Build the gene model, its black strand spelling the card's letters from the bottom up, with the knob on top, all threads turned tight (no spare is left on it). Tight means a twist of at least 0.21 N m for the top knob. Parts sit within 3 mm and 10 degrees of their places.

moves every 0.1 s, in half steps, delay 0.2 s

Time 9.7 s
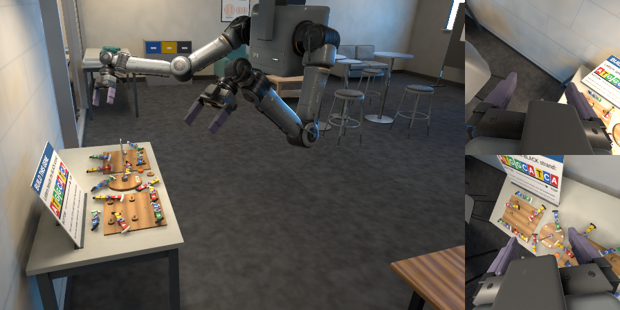C524 R350615646495585447416525548094e442573661 L477584488449565444426500568094e567607547

R500516500e500516500 L500516500e500516500
R500524500e500524500 L500524500e498524501
R500532500e500532500 L500530500e498532501
R500540500e500538500 L500538500e500538500
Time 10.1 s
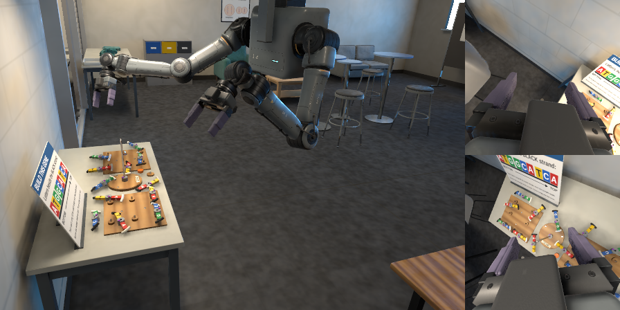C524 R350617646495585447416525548094e442575661 L477586488449565444426500568094e567609547

R500546500e501542502 L500546500e506540499
R500550500e501542502 L500550500e510542498
R501548502e501542502 L500548500e506542499
R500540500e500540500 L500542500e501540502
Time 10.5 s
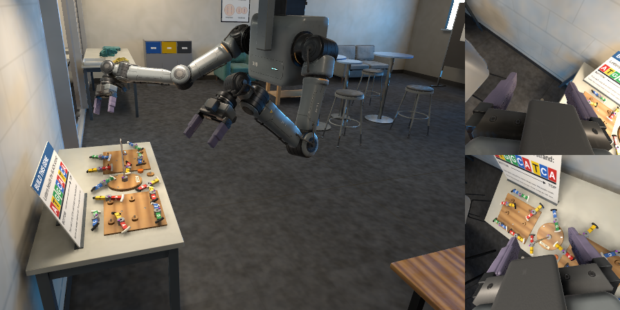C524 R350627646495585447416525549094e442583661 L477595488449565444426500567094e567617547

R500538500e500540500 L500538500e500540500
R500540500e500540500 L500540500e500540500
R500538500e500540500 L500538500e498540501
R500538500e500540500 L500540500e498540501
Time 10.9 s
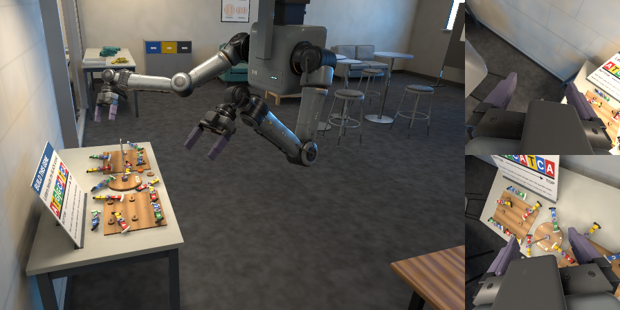C524 R350637646495585447416525548094e443594661 L477606488449565444426500568094e568628547

R500538500e500540500 L500538500e498540501
R500538500e499540498 L500538500e498540501
R500540500e499540498 L500540500e500540500
R500540500e500540500 L500540500e500540500
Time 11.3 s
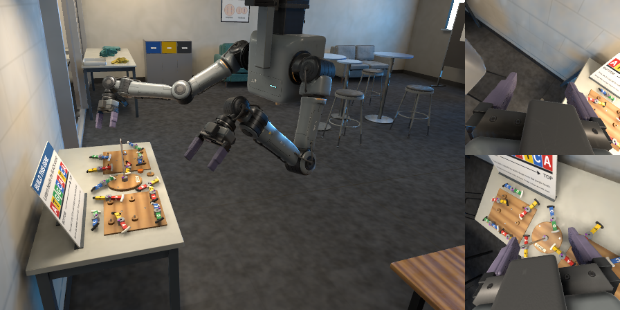C524 R350646646495585447416525549094e442603661 L477615488449565444426500568094e568637547

R500542500e500540500 L500540500e502540499
R500540500e500540500 L500540500e500540500
R500536500e500540500 L500538500e498540501
R500538500e500540500 L500540500e500540500
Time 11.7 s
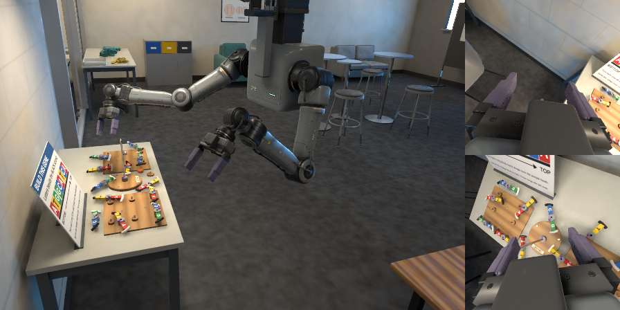C524 R350654646495585447416525548094e443610661 L477623488449565444426500568094e568644547

R500542500e500540500 L500542500e502540499
R500540500e500540500 L500538500e500540500
R500538500e500540500 L500538500e498540501
R500540500e500540500 L500540500e500540500
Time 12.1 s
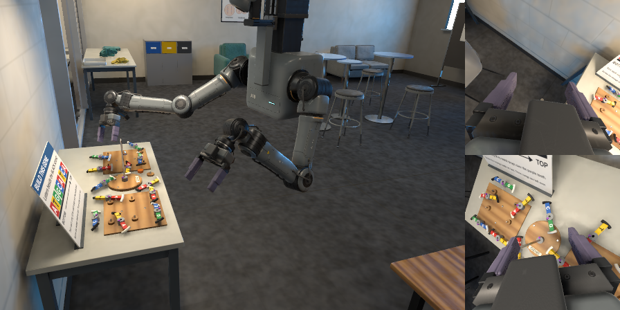C524 R350664646495585447416525548094e443621661 L477633488449565444426500568094e568655547

R500540500e500540500 L500540500e500540500
R500540500e500540500 L500540500e500540500
R500538500e500540500 L500538500e498540501
R500540500e500540500 L500540500e500540500
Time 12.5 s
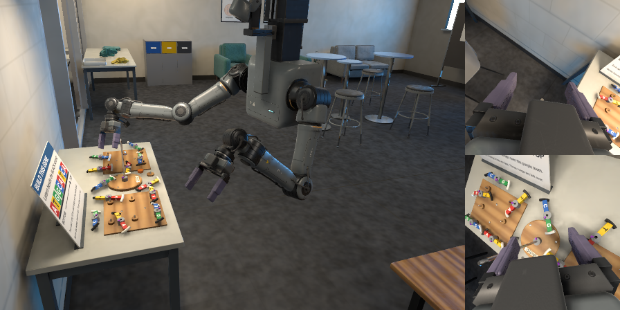C524 R350673646495585447416525548094e442630661 L477642488449565444426500568094e568664547

R500540500e500540500 L500540500e500540500
R500538500e499540498 L500536500e497540499
R500530500e499540498 L500530500e491540499
R499522498e499532498 L500522500e490532502
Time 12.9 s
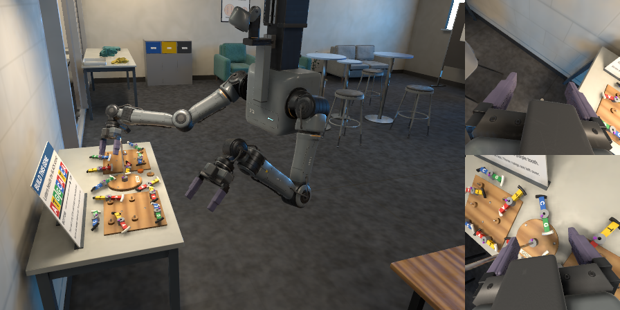C524 R350681646495585447416525548094e443637661 L477649488449565444426500567094e568670547

R500514500e500518500 L500514500e496518500
hold
hold
hold
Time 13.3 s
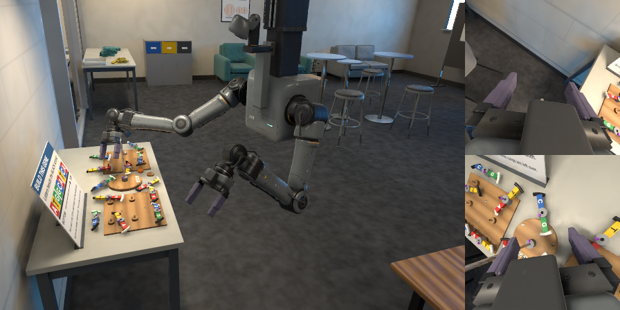C524 R350685646495585447416525548094e442643661 L477653488449565444426500567094e566677547

hold
hold
R498516496500500500460
R499534492500500500460
R499554483500500500460
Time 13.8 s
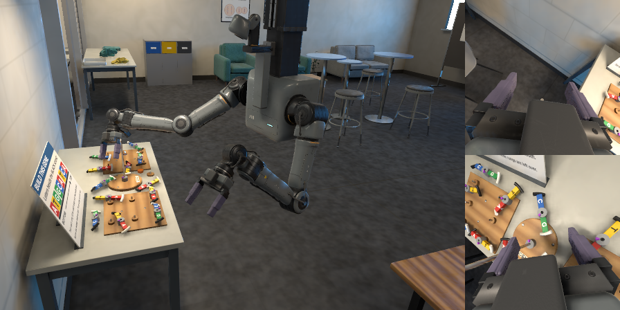C524 R350686645495585447416525548094e442643661 L477654488449565444426500568094e567677547

R499564477
R498552479501500502460
R498532486501500502460
R499516492500500500473
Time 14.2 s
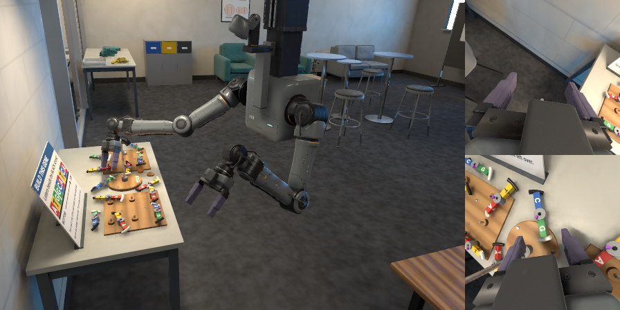C524 R350698641495585447416525548055e443644662 L477654488449565444426500568094e567677547

hold
hold
R503506492
R504512485499500503500
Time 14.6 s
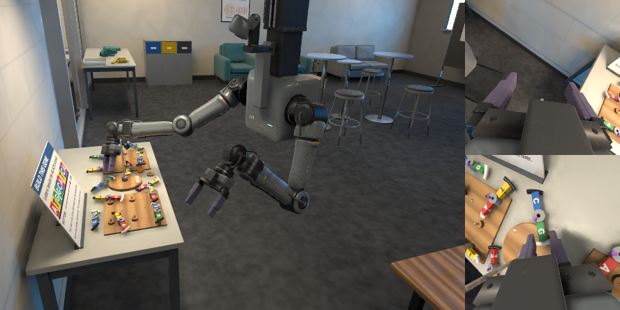C524 R350700640495585447416525548028e442644663 L477654488449565444426500568094e567677547

R503522481
R498530481
R497530484
R496524486
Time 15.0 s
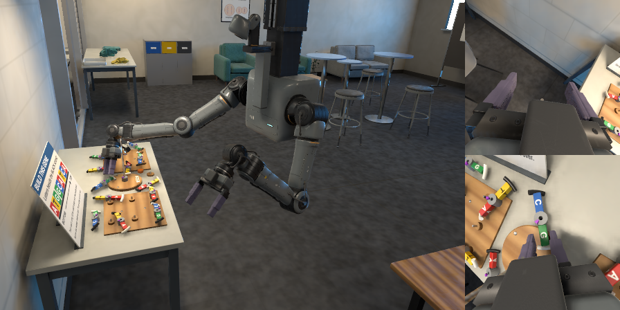C524 R350704636494584447416524548028e443645662 L477654488449565444426500567094e567677547

R497518488
R499512492
hold
hold
